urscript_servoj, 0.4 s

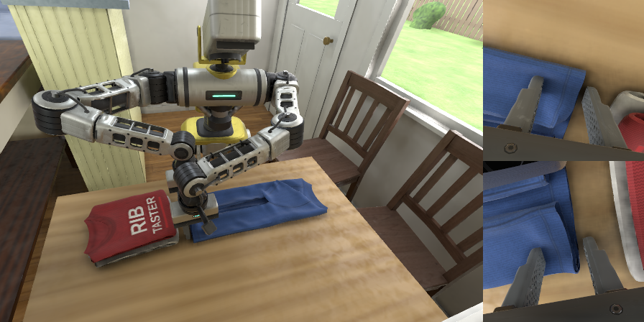R joints 102 43 -110 128 -92 72 -104, 336 -125 797, 3 6 -100, 13 -99 -5, 41. L joints 92 -13 -100 57 98 -86 -103, 448 -113 797, -4 5 -100, 13 -99 -5, 42. Torso joints 284. Base. Camera 857 -126 1395, -74 21 -64, 20 98 9
servoj([1.7733, 0.7532, -1.9131, 2.2258, -1.5971, 1.2596, -1.8205]) # right
rq_move(160) # right
servoj([1.5986, -0.2252, -1.7439, 0.9912, 1.7138, -1.4967, -1.8052]) # left
rq_move(157) # left
set_torso([0.284])
set_base([0.000, 0.000, 0.0000])

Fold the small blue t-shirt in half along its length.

servoj([1.7603, 0.7556, -1.9216, 2.2228, -1.6159, 1.2490, -1.8228]) # right
rq_move(169) # right
servoj([1.5867, -0.2287, -1.7485, 0.9848, 1.7049, -1.4897, -1.8068]) # left
rq_move(169) # left
set_base([0.000, 0.000, -0.0004])
